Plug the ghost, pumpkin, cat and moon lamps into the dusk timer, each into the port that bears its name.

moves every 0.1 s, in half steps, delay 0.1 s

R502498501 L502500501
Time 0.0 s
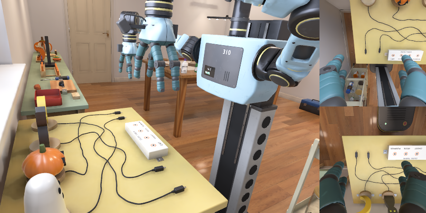C521 R467552485500600500548500412112t519434631i519566631m481566631r481434631e492510556 L498531373500600500452499588112t519566631i519434631m481434631r481566631e571489353

B496498500
B486494499
B472489498
L510492508 B459484497
B450479497
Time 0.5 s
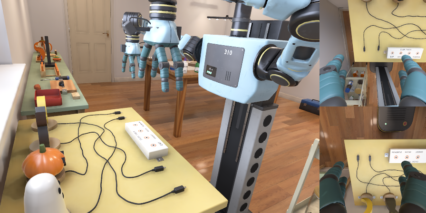C521 R472552491501600501547500412112t519434631i519566631m481566631r481434631e496510561 L502532379500600501452499588112t519566631i519434631m481434631r481566631e574489357

B444477497
B443477497
B447479497
B455481497
B465485498
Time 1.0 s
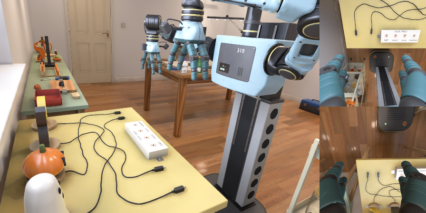C521 R493552517500600500546500411112t519434631i519566631m481566631r481434631e516510585 L522531405500600500453500588112t519566631i519434631m481434631r481566631e592489381

B477491498
hold
hold
hold
hold
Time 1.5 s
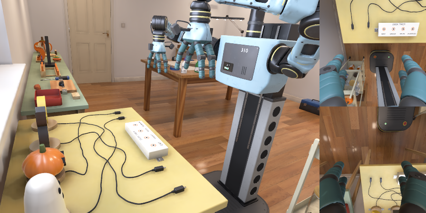C521 R498552523500600500546500411112t519434631i519566631m481566631r481434631e524510594 L526531411500600500454499589112t519566631i519434631m481434631r481566631e599489389

hold
hold
hold
hold
R501500498500506500500t500501500i500499500m500499500r500501500 Lt500499500i500501500m500501500r500499500
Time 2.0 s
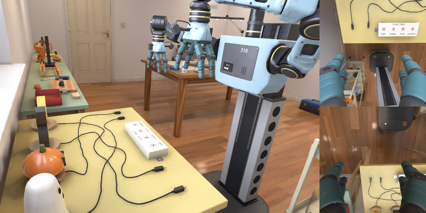C521 R498552523500600500546500411112t519434631i519566631m481566631r481434631e524510594 L526531411500600500454500589112t519566631i519434631m481434631r481566631e599489389

R502498499500534500500t500512500i500488500m500488500r500512500 Lt500488500i500512500m500512500r500488500
R504498501500568500500
R504498501500594500500t500511500i500489500m500489500r500511500 Lt500489500i500511500m500511500r500489500
R502498501500604500500t500511499i500490499m500490499r500510499 Lt500489500i500511500m500511500r500489500
R502498501500606500500t500511500i500489500m500489500r500511500 Lt500489500i500511500m500511500r500489500
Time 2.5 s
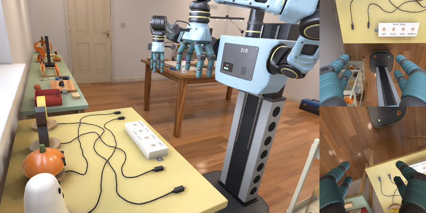C521 R498552523500600500516500401092t519446631i519555632m481555632r481445632e524510594 L526531411500600500454500589093t519554631i519445631m481445631r481555631e599489389

R502498501500606500500t500511500i500489500m500489500r500511500e501492498 Lt500489500i500511500m500511500r500489500
R502500501500606500500t500512500i500489500m500489500r500511500 Lt500489500i500511500m500511500r500489500
R502498499500606500500t500512500i500489500m500489500r500511500 Lt500489500i500511500m500511500r500489500
R502498499500606500500t500512500i500489500m500489500r500511500 Lt500489500i500511500m500511500r500489500
R502498499500606500500t500512500i500488500m500488500r500512500 Lt500488500i500511500m500511500r500489500
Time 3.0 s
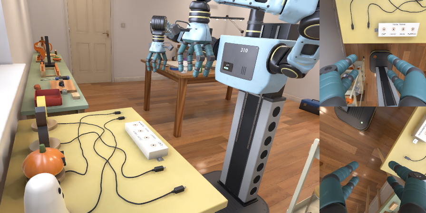C521 R498552523500600500436500423056t519466631i519538631m481538631r481462631e524509594 L526531411500600500454500589057t519535631i519462632m481462632r481538632e599489389

R502500501500606500500t500512500i500488500m500488500r500512500 Lt500488500i500512500m500512500r500488500
R502500501500606500500t500505500i500488500m500488500r500512500e502494501 Lt500489500i500512500m500512500r500488500
R504500501500606500500t500506500i500494500m500494500r500506500 Lt500494499i500511499m500511499r500489499
R501498498500602500500i500494500m500494500r500506500 Lt500496499i500506499m500506499r500494499
R488498486500582500500t500505499i500492498m500492498r500508498 Lt500496499i500505499m500505499r500495499
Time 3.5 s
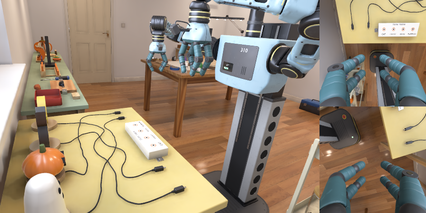C521 R498552523501600500400501490029t519478631i519523632m481523632r481477632e524509594 L526531411500600500454500589026t519520631i519478631m481478631r481522631e599489389

R469498472500560500500t500515494i500476491m500476491r500524491 Lt500489496i500516494m500516494r500484494
R449500455500544500500t500501500i500498500m500498500r500502500e468466448 Lt500496499i500508498m500508498r500492498
R434502442499542502500t500497501e462462434 Lt500503501i500498501m500498501r500502501
R426502435499542502500e460462425 Lr500507503
R422504432499544502500e461466417
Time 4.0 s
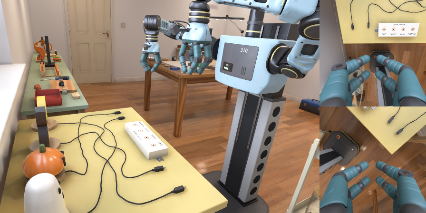C521 R489552516501600500406501533016t519483630i519515630m481515630r481485630e520504587 L526531411500600500454500589015t519516630i519485630m481485630r481515629e599489389

R422504432499542502500
R422506432499542502500
R422508432499542504500
R422510432499544504500
R422510432499544504500
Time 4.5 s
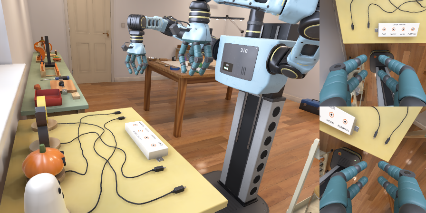C521 R472554501501600500421501561021t519481631i519518631m481518631r481482631e512499569 L526531411500600500454500589022t519519631i519481631m481481631r481519631e599489389

R424510435499544502500
R429510438499544502500
R439510448499542502500
R454508459499538504500e494512419
R467506471499530504500
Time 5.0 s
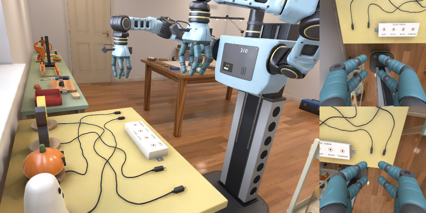C521 R457556488502600500444501583021t519481631i519518631m481518631r481482631e507501548 L526531411500600500454500589022t519519631i519481631m481481631r481519631e599489389

R480502483501518504500
hold
R499500498499502502500
R502500501
hold
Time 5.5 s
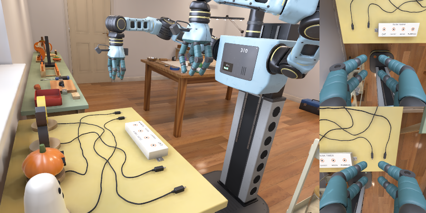C521 R453557485500600500454500589021t519481631i519518631m481518631r481482631e507503540 L526531411500600500454499589022t519519631i519481631m481481631r481519631e599489389

hold
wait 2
R505498504 L504498501
hold
hold
L503498503
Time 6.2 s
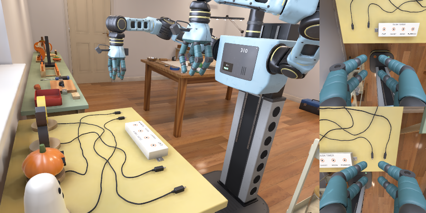C521 R453557485500600500453500589021t519481631i519518631m481518631r481482631e507502541 L527531411500600501454499589022t519519631i519481631m481481631r481519631e599489389

R502498501
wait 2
L501500502502500501500
L498504512508496502500
L491514529518490503500
L482522553534482504500
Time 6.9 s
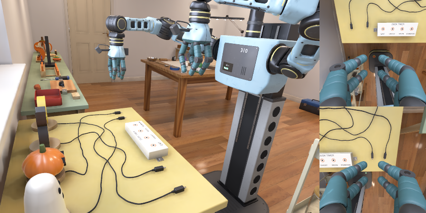C521 R453557485500600500453500589021t519481631i519518631m481518631r481482631e507502541 L526531412499600503453497588022t519519631i519481631m481481631r481519631e599489389

L470528579553472506500
L461526601570460505500
L451516619588446500500
L440498626605432491500e486564479
L427476622624416477500
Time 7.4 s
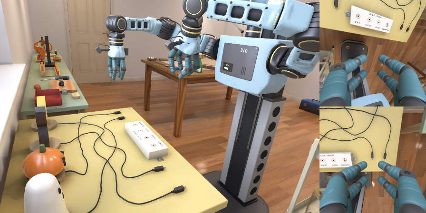C521 R453557485500600500453500589021t519481631i519518631m481518631r481482631e507502541 L518536432491589544433462563022t519519631i519481631m481481631r481519631e596496386

L411452598640400459500
L393434557655388439500
L373434497668380416500
L359452427680378396500
L356480364687380390500
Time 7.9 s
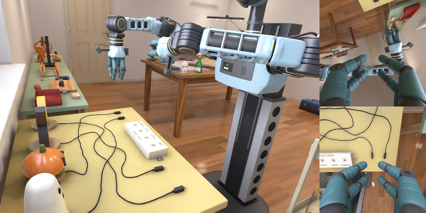C521 R453557485500600500453500589021t519481631i519518631m481518631r481482631e507502541 L496524447456522587410485458022t519519631i519481631m481481631r481519631e595513382

L369494322680386398500
L397494311661392413500
L431490330632402423500e511536497
L469502369608418420500e507514498
L504528420590438411500e500504500
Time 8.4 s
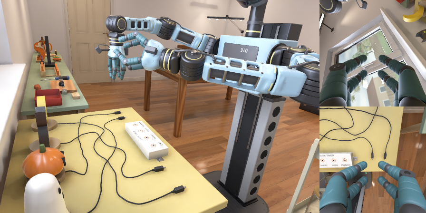C521 R453557485500600500453500589021t519481631i519518631m481518631r481482631e507502541 L471520411405493529481590462022t519519631i519481631m481481631r481519631e598529380

L537556469584460398500e495504503
L553574497585470392500e483496507
L550590492595458389500e459488519
L535596467598432392500e438484531
L523594444594404399500e424486544
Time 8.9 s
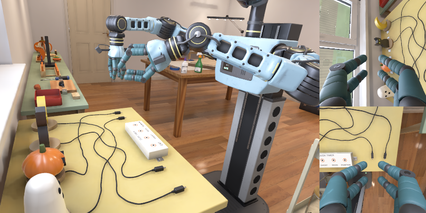C521 R453557485500600500453500589021t519481631i519518631m481518631r481482631e507502541 L477535403415552512553580529022t519519631i519481631m481481631r481519631e597529380

L526586437583388408500
L537572447568382416500
L550558461553384424500
L558544474540390431500
L559532485530398438500
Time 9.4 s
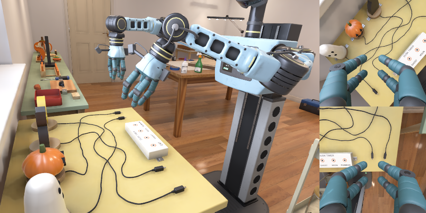C521 R453557485500600500453500589021t519481631i519518631m481518631r481482631e507502541 L485552391458591501530513595022t519519631i519481631m481481631r481519631e583525389

L557524492521410446500
L552514499514424454500
L547508502508438461500
L538504505505452470500
L526500504502468480500
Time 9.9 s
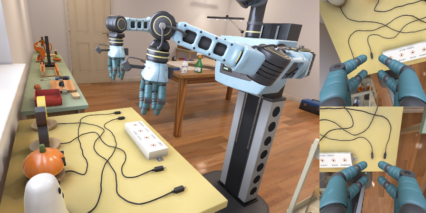C521 R453557485500600500453500589021t519481631i519518631m481518631r481482631e507502541 L496557390493600500473498596022t519519631i519481631m481481631r481519631e575521396

L516500503
hold
L506500502501498498500
hold
hold
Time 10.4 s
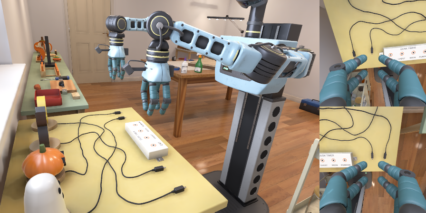C521 R453557485500600500453500589021t519481631i519518631m481518631r481482631e507502541 L499557390500600500463500593022t519519631i519481631m481481631r481519631e573520399

hold
R504500501 L504500501
R504508501e500510492 L504508501e494514506
R504520501e500524492 L504520501e494526506
R502536501e500540492 L504536501e494542506
R502550501e498554493 L502552501e496552505
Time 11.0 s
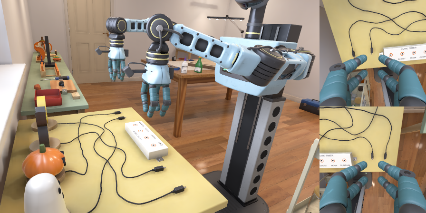C521 R453558485500600500453500589021t519481631i519518631m481518631r481482631e507504541 L499558391500600500463500593022t519519631i519481631m481481631r481519631e573522399

R502564501e497562495 L502564501e497560503
R504566501e497564495 L504566501e497560503
R503564503e497564495 L504562501e497560503
R503556503e500562494 L504556501e497558503
R503554503e500562494 L504556501e496556505
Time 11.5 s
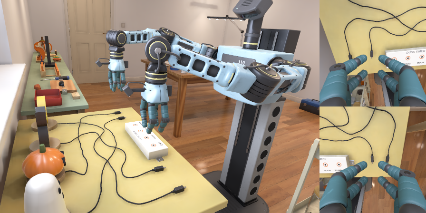C521 R453572485500600500453500589021t519481631i519518631m481518631r481482631e507515541 L499572390500600500463500593022t519519631i519481631m481481631r481519631e573534399

R504554501e500562492 L504556501e496556505
R502558501e499562491 L504558501e496558505
R502556501e499562491 L504556501e496558505
R502556501e500562494 L504556501e496556505
R504548501e500558492 L502548501e496552507
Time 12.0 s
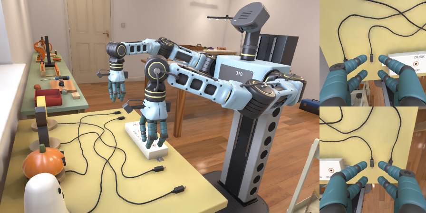C521 R453583485500600500454500589021t519481631i519518631m481518631r481482631e507528541 L499583390500600500463500593022t519519631i519481631m481481631r481519631e573547399

R504538501e500550492 L502538501e494542506
Le496524507
L504508501
hold
hold
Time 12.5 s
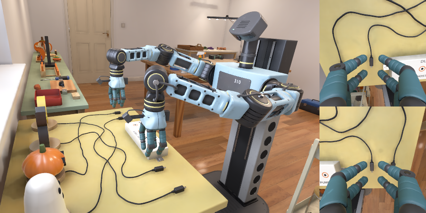C521 R453590485500600500453500589021t519481631i519518631m481518631r481482631e507536541 L499591390500600500463500593022t519519631i519481631m481481631r481519631e573555399

hold
L506520500
L511542499
L513562498
L513570500500498500500
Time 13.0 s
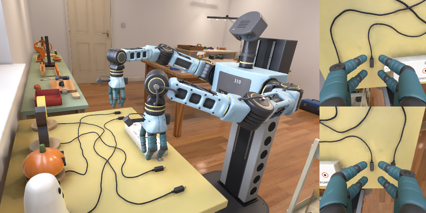C521 R453590485500600500453500589021t519481631i519518631m481518631r481482631e507536541 L500595390500600500463500593022t519519631i519481631m481481631r481519631e574556398

L509568499
L506558502
L504544501
L504530501
hold
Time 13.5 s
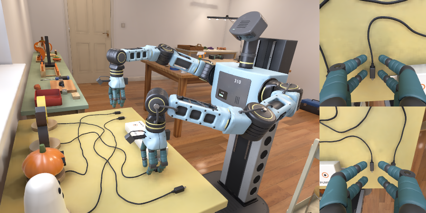C521 R453591485500600500453500589021t519481631i519518631m481518631r481482631e507536541 L501607390500600500462500592022t519519631i519481631m481481631r481519631e576564395

L502506501
hold
hold
R502500501 Lt500496500i500505500m500505500r500495500
hold
Lt500496500i500505500r500495500
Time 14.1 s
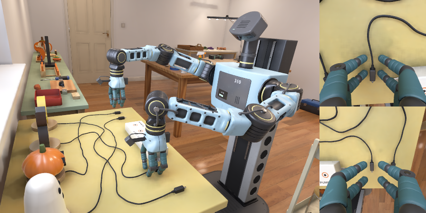C521 R453591485500600500454500589021t519481631i519518631m481518631r481482631e507536541 L501609390500600500462500592018t519517631i519483631m481483631r481517631e576565395

Lt500496500i500505500m500505500r500495500
Lt500496500i500505500m500505500r500495500
Lt500496500i500505500m500505500r500495500
Lt500496500i500505500m500499500r500500499
Lt500496500i500505500m500499499r500500499
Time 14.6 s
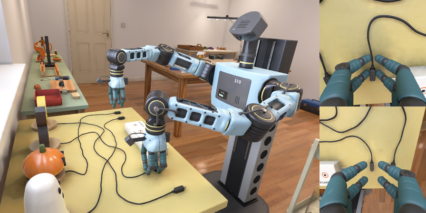C521 R453591485500600500453500589021t519481631i519518631m481518631r481482631e507536541 L501609390500600500462500592005t519511631i519490631m481487632r481513632e576565395

Lt500496500i500505500
Lt500496500i500505500
Lt500495500i500505500
Lt500495500i500506500
Lt500494499i500506499
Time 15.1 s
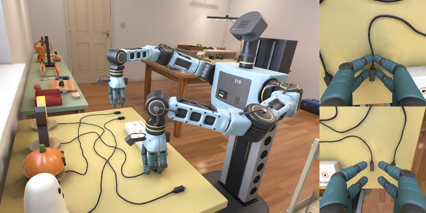C521 R453591485500600500453500589021t519481631i519518631m481518631r481482631e507536541 L501609390500600500462500592000t519507632i519494632m481485631r481514631e576565395

Lt500497499i500504498m500501500r500498500
Lt500481489i500527483m500524488r500475488
Lt500468477i500544461m500542469r500458468
Lt500462466i500550442m500549452r500452451
Lt500463467
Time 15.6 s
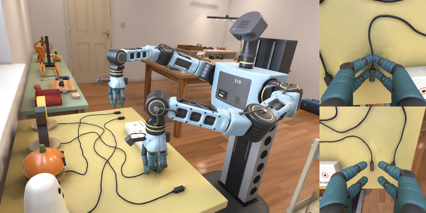C521 R453591485500600500453500589021t519481631i519518631m481518631r481482631e507536541 L501609390500600500462500592000t519504631i519495632m481488630r481510630e576565395

Lt500464468
L502492501t500464469
L502482501498500501500
L503466503495500509500
L505452504490500518500
L506444502487498528500
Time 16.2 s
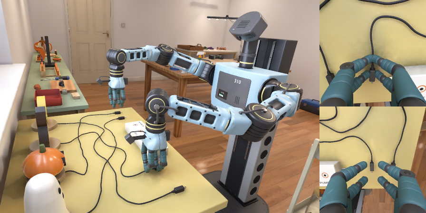C521 R453591485500600500453500589021t519481631i519518631m481518631r481482631e507536541 L500606390499600499462501592000t519504630i519495632m481489630r481510630e577564395

L506442502486498531500
L506450502487498529500
L505458504490500526500
L504474501493500517500
hold
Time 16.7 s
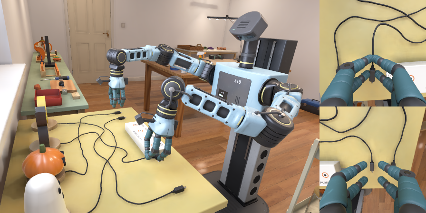C521 R453591485500600500454500589021t519481631i519518631m481518631r481482631e507536541 L501595390479597489461502592000t519504630i519495632m481489630r481510630e585564387

hold
hold
L502494507496500511500
L504488514491498522500e526506483
L508484523486498533500e541510475
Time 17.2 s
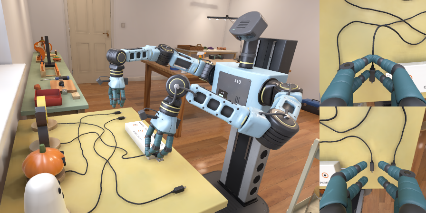C521 R453591485500600500453500589021t519481631i519518631m481518631r481482631e507536541 L501594390472595487461501592000t519504630i519495632m481489630r481510630e587565386

L510480530484498539500
L508480534483498543500
L508480534482498545500
L506482535482498545500
L508484536482498545500
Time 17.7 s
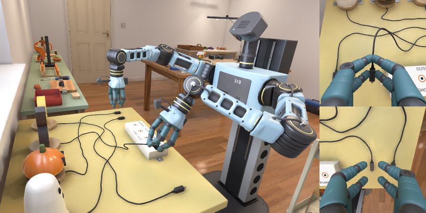C521 R453591485500600500453500589021t519481631i519518631m481518631r481482631e507536541 L501590395449583475458501591000t519504630i519495632m481489630r481510630e597568381

L507486538482496545500
L507488538480496544500
L505490539480498544500
L505492539480498544500
L505496539482498545500e510554514
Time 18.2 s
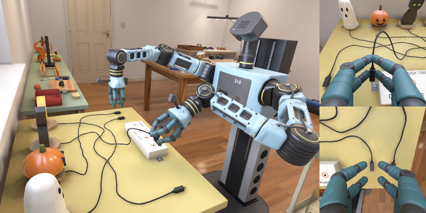C521 R453591485500600500453500589021t519481631i519518631m481518631r481482631e507536540 L502586403427558464456500590000t519504630i519495632m481489630r481510630e602573379

L504500541482498545500e508572523
L505504539482498547500e508588534
L505506539480496546500e511592539
L505510537480496546500e515594546
L503512537480496544500e518592551
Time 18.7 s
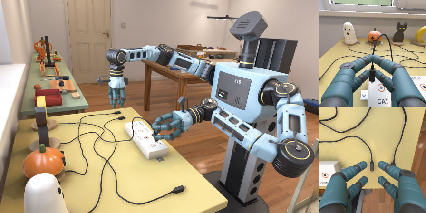C521 R453591485500600500454500589021t519481631i519518631m481518631r481482631e507536540 L502586411413522456455498589000t519504630i519495632m481489630r481510630e605587384

L503516532481498540500e520582552
L502516528486498533500e519568548
L502514521489498522500e513550540
L504510516e508534530
L501506509
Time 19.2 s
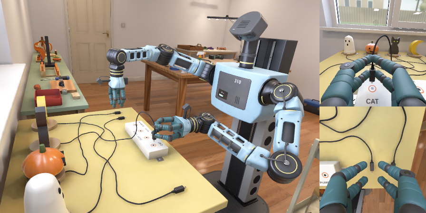C521 R453591485500600500453500589021t519481631i519518631m481518631r481482631e507536540 L502588417411497454454496589000t519504630i519495632m481489630r481510630e608603394

hold
hold
L502500501
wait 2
L502504499
L501510496e510510509
L501514496e513516512
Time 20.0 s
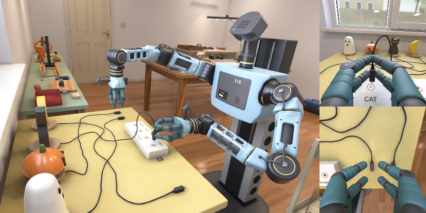C521 R453591485500600500453500589021t519481631i519518631m481518631r481482631e507536540 L502589418412495454454496589000t519504630i519495632m481489630r481510630e609605396

L501514496e512518516
L502514499e510518516
L502510499e510516516
L502510501e509516517
L500512500e509516517
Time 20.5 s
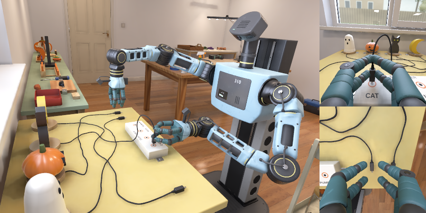C521 R453591485500600500454500589021t519481631i519518631m481518631r481482631e507536540 L502592418412495454454497589000t519504630i519495632m481489630r481510630e612609399

L500514500e509516517
L500518500e509516517
L500522500e509516517
L498524499e511516518
L499526498e511516518
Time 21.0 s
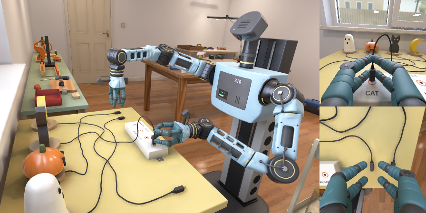C521 R453590486500600500453500589021t519481631i519518631m481518631r481482631e507536540 L502594418412494454454496589000t519504630i519495632m481489630r481510630e614612402

L499530498e511516518
Le509512513
hold
hold
hold
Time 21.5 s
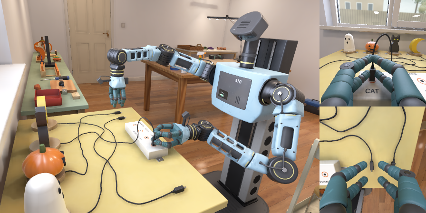C521 R454590486500600499454500589021t519481631i519518631m481518631r481482631e507536540 L502595418412493454454496589000t519504630i519495632m481489630r481510630e615614405

L500516500
L500508500e505508512
L502502501e505510516
L502496501e507510519
L502496501e503506511
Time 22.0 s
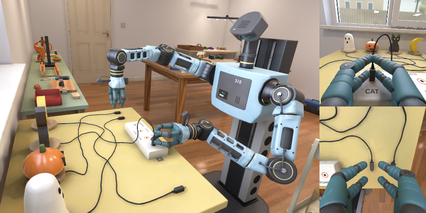C521 R453591485500600500453500589021t519481631i519518631m481518631r481482631e507537540 L502595418412494454454497589000t519504630i519495632m481489630r481510630e615615406

L502496501e502504507
hold
hold
hold
R504520499 Lt500468473i500546450m500545459r500455458
R505542497 Lt500484488i500529477m500530481r500471481
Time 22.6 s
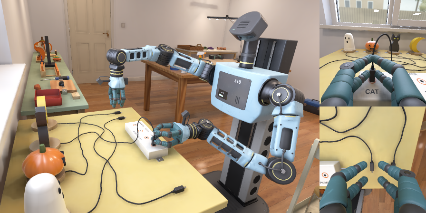C521 R453591485500600500453500589021t519481631i519518631m481518631r481482631e507536540 L502595418412495454454497589000t519504630i519495632m481489630r481510630e616616408

R507562498 Lt500506499i500499496m500504498r500497498
R504568499 Lt500515501i500486500m500493501r500509501
R504566501500498500500 Lt500516502i500483501m500492501r500509501
R502558501 L502498501t500510502i500487502m500492501r500509501
R502544499 Li500494500m500496500r500504500
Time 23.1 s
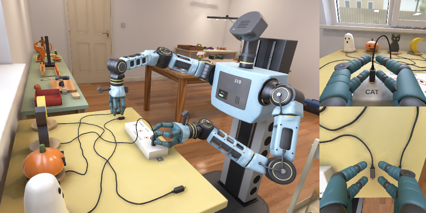C521 R454602485500600500453500588021t519481631i519518631m481518631r481482631e506541541 L502594418412495454454497589014t519516631i519486631m481484631r481516631e616616408

R502528499 Li500499500m500499500r500501500
R504514501 Lt500499500r500499500
L504498501m500501500
L515496507e509508511
R502500501 L528494513e523516522
